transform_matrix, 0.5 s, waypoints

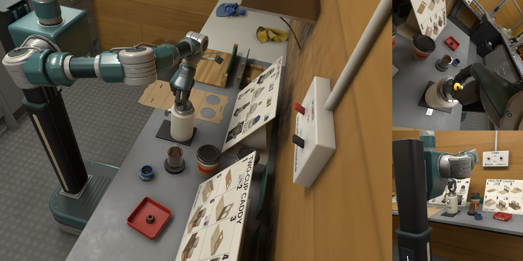R 490 78 191, 0 -1 -100, -17 -98 1, 15, tips 16 32 124, 24 60 125, 5 63 125, -10 40 57, -21 40 52. Base. Camera 690 -745 912, -12 68 -72, 96 25 8
matrix: 0.985 -0.174 -0.004 0.490 -0.174 -0.985 -0.007 0.078 -0.003 0.007 -1.000 0.191; gripper: 0.015; thumb: 0.016 0.032 0.124; index: 0.024 0.060 0.125; middle: 0.005 0.063 0.125; ring: -0.010 0.040 0.057; little: -0.021 0.040 0.052
base: 0.000 0.000 0.000

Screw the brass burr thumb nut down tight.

matrix: 0.275 -0.961 -0.004 0.488 -0.961 -0.275 -0.010 0.078 0.008 0.007 -1.000 0.192; gripper: 0.000; thumb: 0.017 0.057 0.114; index: 0.021 0.046 0.120; middle: 0.005 0.050 0.119; ring: -0.010 0.042 0.056; little: -0.021 0.042 0.051
